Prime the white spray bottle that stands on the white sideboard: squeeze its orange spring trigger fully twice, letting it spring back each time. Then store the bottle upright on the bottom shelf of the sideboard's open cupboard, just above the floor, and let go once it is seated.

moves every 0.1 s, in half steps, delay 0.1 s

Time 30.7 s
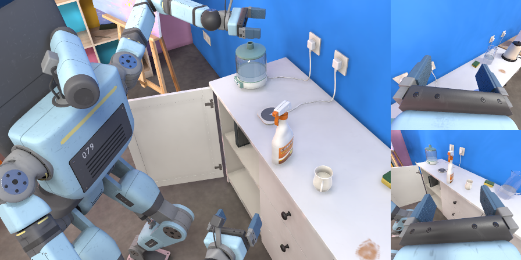C542 R498705391546507588586472457094e391753355 L537653550595507470470521407094e429655641

hold
L498510494500502500500
L499524487498504501500
L497546476497506502500
L493568464495510503500
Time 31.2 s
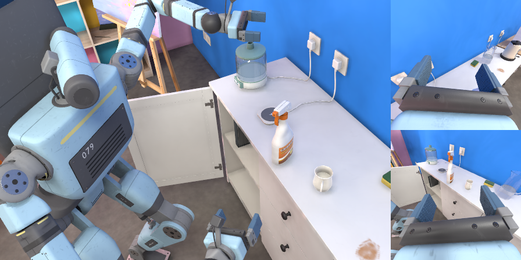C542 R498705391546507588586472457094e391753355 L537661546594508467466519408094e431657641

L492582455493512504500
L492590450494514506500
L491594449494514506500
L488596448494514506500
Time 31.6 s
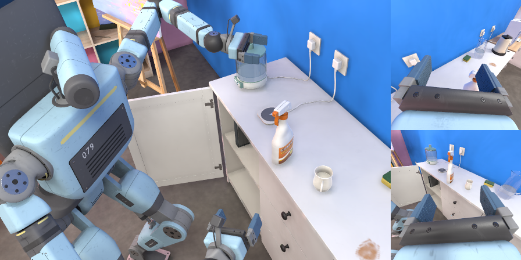C542 R498705391546507588586472457094e391753355 L535678537590509458457513411094e440664640

L489596450494514506500
L491596449492514505500
L491594449492514505500
L491594449494514506500
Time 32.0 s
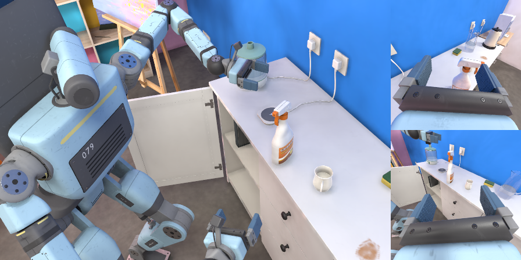C542 R498705391546507588586472457094e391753355 L533702524584510447446506416094e451672636

L490590452494514506500
L491584456494512506500
L492566465496510505500
L495546477497506502500
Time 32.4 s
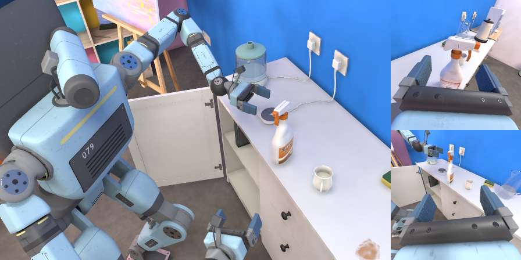C542 R498705391546507588586472457094e391753355 L531718515579511440440501420094e460680632

L496524486498504501500
hold
hold
L501500502
hold
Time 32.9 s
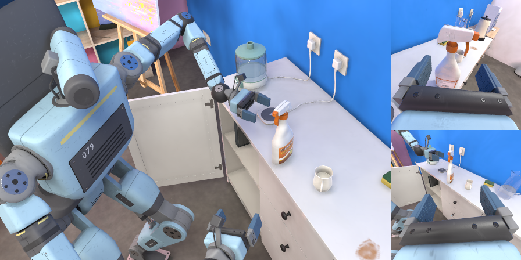C542 R498705391546507588586472457094e391753355 L531721514578510439438500421094e462682631

L502502499
L509504492501502502500
L521510484505504504500
L533516474507508507500
L541520467508510509497
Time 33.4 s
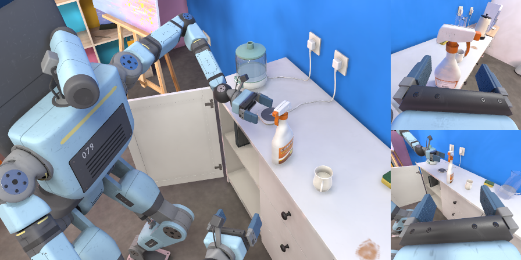C542 R498705391546507588586472457094e391753355 L534722511576514437436500423094e465685628

L541518464505510508500
L539514465504506507490e537516472
L536508467
L533500470503502501496
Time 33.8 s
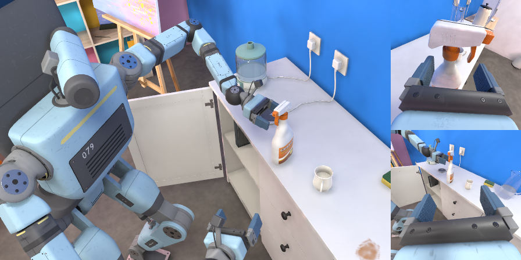C542 R498705391546507588586472457094e391753355 L544726503572520433432500427084e473689622

L524500475
L518500484
L509500492
hold
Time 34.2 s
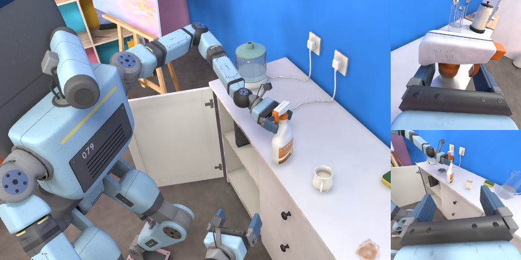C542 R498705391546507588586472457094e391753355 L548726499571521433431500427080e477691619

hold
L498500501500500500460
L500500500500500500460
L500500500500500500462
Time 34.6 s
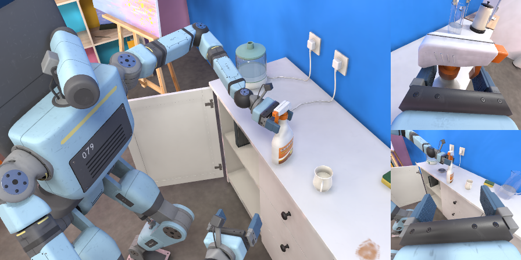C542 R498705391546507588586472457094e391753355 L549726499571521433431501427055e477691619

hold
hold
hold
L500500500498500501527
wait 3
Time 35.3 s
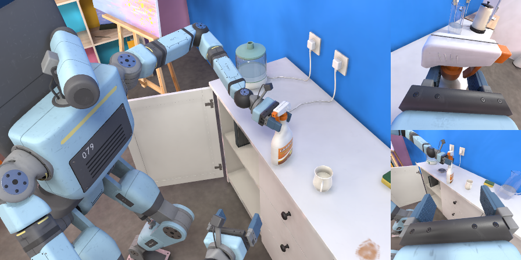C542 R498705391546507588586472457094e391753355 L548726499571521433431500427078e477691619

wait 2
L500500500500500500460
L500500500500500500460
L500500500500500500460
hold
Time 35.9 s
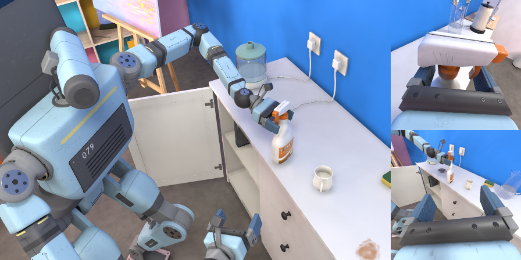C542 R498705391546507588586472457094e391753355 L548726499571521433431500427080e477691619

hold
L499500498500500500475
hold
hold
hold
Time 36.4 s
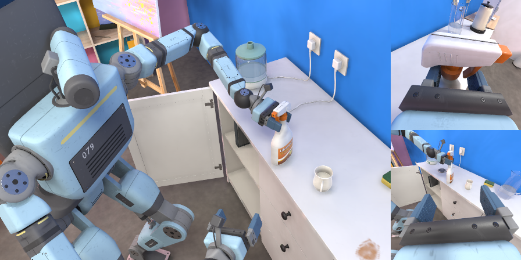C542 R498705391546507588586472457094e391753355 L548726499571521433431501427053e477691619

hold
L500500500498500501527
hold
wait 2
L499500503
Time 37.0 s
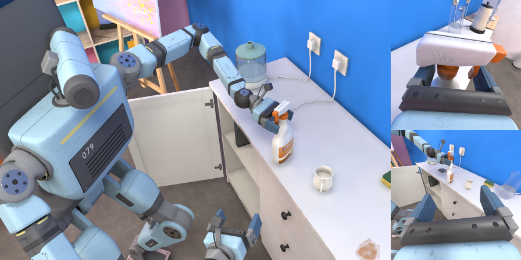C542 R498705391546507588586472457094e391753355 L548726499571521433431500427080e477691619

L494498506498500497500
L488498510495500492500
L481498519491500489500
L477498527488500489500
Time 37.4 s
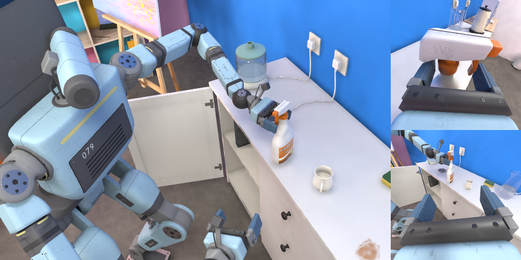C542 R498705391546507588586472457094e391753355 L546726501572515432432500427080e474692621

L481496529487500487500
L487496528487500487464
L496498524491500489500
L502498518494500494500
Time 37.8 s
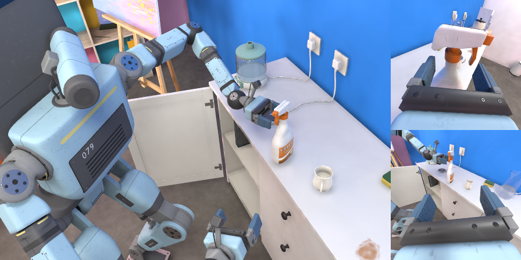C542 R498705391546507588586472457094e391753355 L543725507573502432431500427065e469691625

L504498509496500498500
hold
hold
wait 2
L513500494
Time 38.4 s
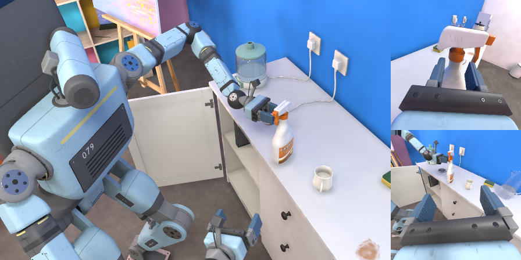C542 R498705391546507588586472457094e391753355 L543725508573500431432500427044e469691625

L525502487
L528502480
L525500477
L522498479
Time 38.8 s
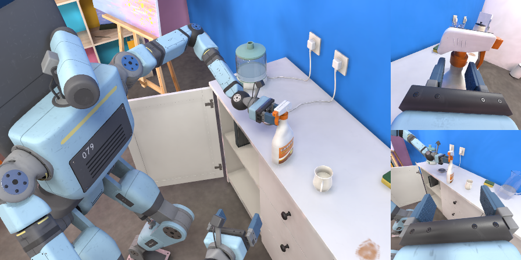C542 R498705391546507588586472457094e391753355 L548725505573500431431500427044e473695622

L518498484
L511500491
hold
hold
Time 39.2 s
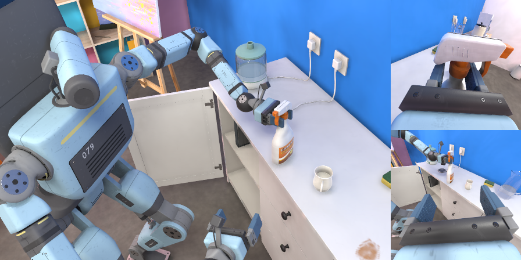C542 R498705391546507588586472457094e391753355 L551725502573500431431500427044e475697620

L498500501500500500460
L500500500500500500460
L500500500500500500460
L500502500500500500468
